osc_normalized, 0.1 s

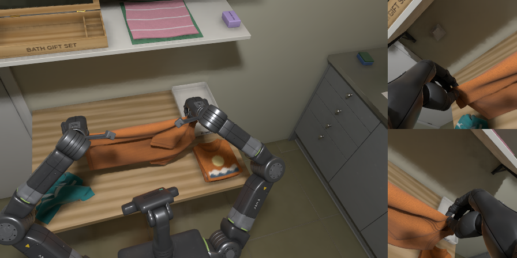R 535 -203 373, 28 0 -96, 96 0 28, 0, tips 17 48 121, 23 59 125, 4 55 124, -12 53 122, -27 55 109. L 534 180 373, 27 0 -96, -96 0 -27, 0, tips 17 -44 122, 22 -58 125, 4 -54 124, -12 -52 122, -28 -54 109. Base. Camera -181 93 1244, 58 -26 -77, -30 -95 9

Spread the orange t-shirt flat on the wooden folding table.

[-0.062, 0.000, 0.004, 0.006, -0.015, -0.001, 1.00, 0.000, 0.000, 0.000, 0.000, 0.000, 0.000, 0.000, 0.000, 0.000, 0.000, 0.000, 0.000, 0.000, 0.000, 0.000, -0.066, 0.000, 0.002, -0.003, -0.022, -0.002, 1.00, 0.000, 0.000, 0.000, 0.000, 0.000, 0.000, 0.000, 0.000, 0.000, 0.000, 0.000, 0.000, 0.000, 0.000, 0.000, 0.000, 0.000, 0.000]
